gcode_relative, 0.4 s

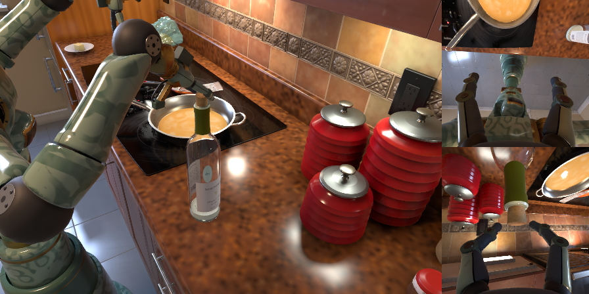R 418 -305 321, 68 22 -70, -31 95 0, 33, tips 0 -22 96, 0 22 97. L 358 -12 357, 0 0 -100, 0 -100 0, 83, tips 0 50 96, 0 -49 97. Camera 176 -777 586, 42 69 -59, 86 -51 1

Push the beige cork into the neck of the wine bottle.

T1 G91 G1 X1.2 Y0.1 Z10.2 A-4.2 B12.5 C-0.8 S33.3
T2 G91 G1 X0.3 Y0.3 Z-0.1
